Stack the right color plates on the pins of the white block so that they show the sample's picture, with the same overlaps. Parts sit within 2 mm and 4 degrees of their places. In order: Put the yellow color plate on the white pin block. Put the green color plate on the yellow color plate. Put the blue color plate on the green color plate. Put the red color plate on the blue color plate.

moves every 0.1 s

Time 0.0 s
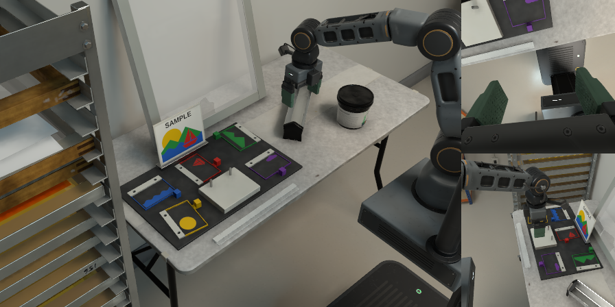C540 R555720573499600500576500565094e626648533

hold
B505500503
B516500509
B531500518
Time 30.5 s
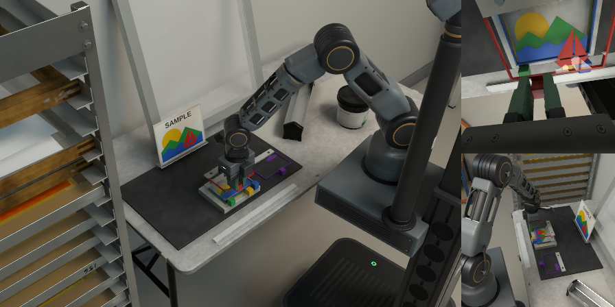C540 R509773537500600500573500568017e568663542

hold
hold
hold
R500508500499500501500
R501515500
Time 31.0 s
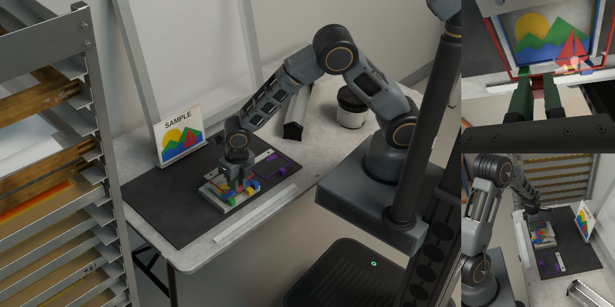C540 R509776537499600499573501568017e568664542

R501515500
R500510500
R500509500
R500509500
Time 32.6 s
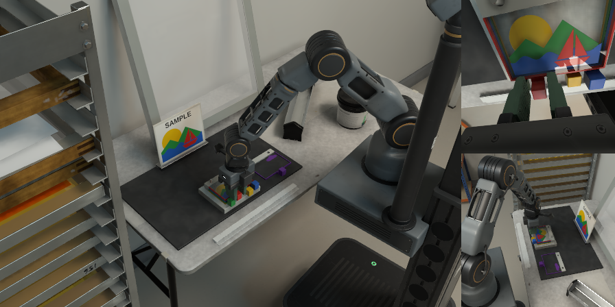C540 R509782537499600499573501568026e564668542

R501489500
R501480499
R502471497500499500540
R505465494500500500540
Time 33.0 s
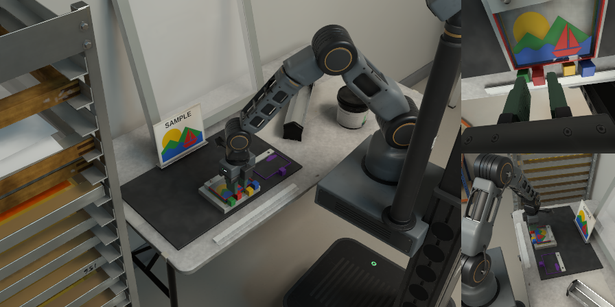C540 R510774537499600499573501568026e568663542

R509463491500500500540
R512465487500500500540
R514470485500500500540
R513477485500500500540
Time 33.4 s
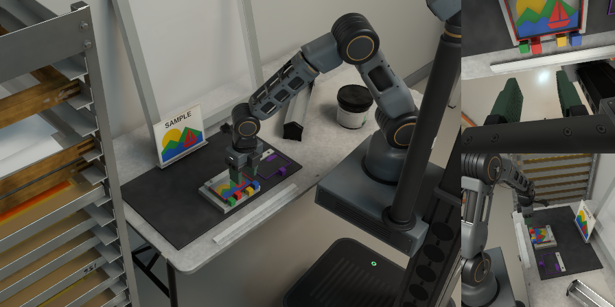C540 R515759532498600500573501568053e579655541

R511484488500500500540
R507492493499500499532
hold
R500500500500500500500
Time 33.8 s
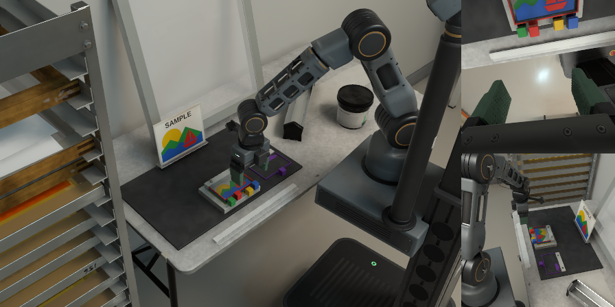C540 R518755528499600499573502568089e584652540

hold
R500500500
hold
hold
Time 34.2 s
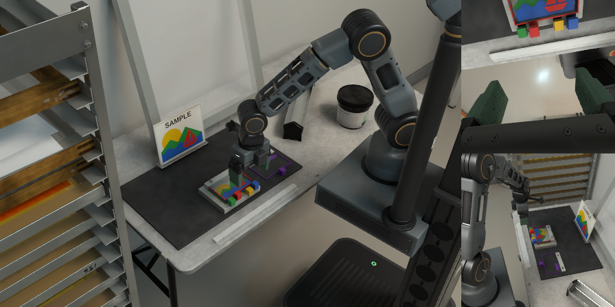C540 R518755528499600499573502568094e584652540

hold
hold
hold
hold
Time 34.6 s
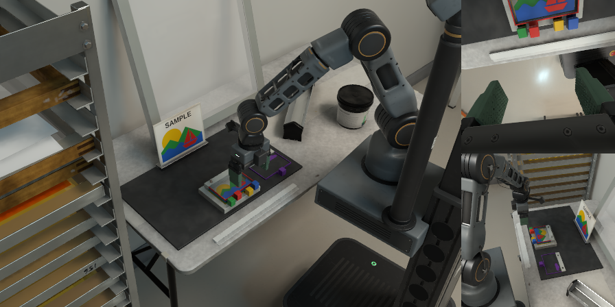C540 R518755528499600499573502568094e584652540

hold
hold
hold
hold
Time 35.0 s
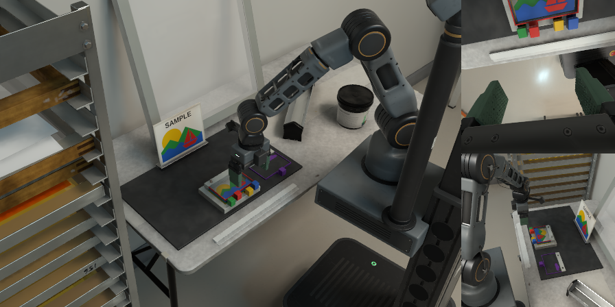C540 R518755528499600499573502568094e584652540

done
